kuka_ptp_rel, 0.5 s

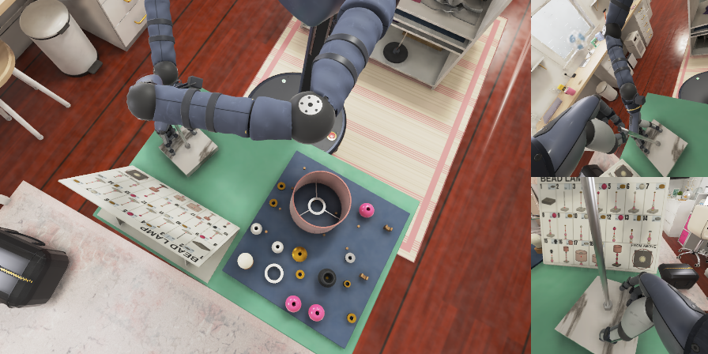R joints 55 24 -95 74 38 -16 77, 553 34 42, -13 57 -81, 97 23 1, 55, tips 20 -1 125, 17 95 126, 6 43 73, -10 41 64, -21 39 58. L joints 92 30 -95 79 124 -66 -62, 547 54 304, 0 0 -100, 22 98 0, 0, tips 15 -37 124, 16 -55 126, 7 -45 63, -11 -42 56, -22 -42 51. Torso joints 739. Base. Camera 602 554 1081, -18 -24 -95, -80 60 0

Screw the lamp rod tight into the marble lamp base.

R: PTP_REL {A1 -0.14, A2 -0.28, A3 -0.12, A4 -0.55, A5 0.03, A6 0.29, A7 -0.09}
R: GRIP(56.4)
L: PTP_REL {A1 -1.87, A2 -22.12, A3 1.46, A4 -31.21, A5 -3.25, A6 -40.42, A7 -56.79}
SET_torso({t1 2.3})
